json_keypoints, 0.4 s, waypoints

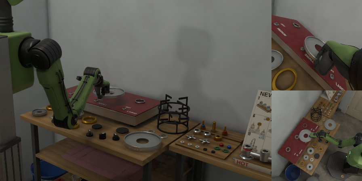R 585 -145 929, 19 1 -98, 98 2 19, 0, tips 17 39 107, 19 53 108, 6 45 63, -10 43 56. Base. Camera -1059 -1014 1559, 88 36 -30, 38 -92 2
{"arm": {"points": [561.9, -146.2, 1046.8, 575.1, -145.7, 927.1, 594.8, -145.3, 930.9], "thumb": [17.3, 39.2, 106.6], "index": [19.0, 53.2, 108.0], "middle": [6.4, 45.1, 62.6], "ring": [-10.1, 42.9, 55.7]}, "base": [0.0, 0.0, 0.000]}

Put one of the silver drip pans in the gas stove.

{"arm": {"points": [661.9, -127.2, 1037.5, 675.1, -127.0, 917.8, 694.8, -125.7, 921.7], "thumb": [23.3, 68.2, 80.6], "index": [27.1, 25.2, 80.0], "middle": [6.4, 44.3, 63.2], "ring": [-10.1, 43.0, 55.7]}}
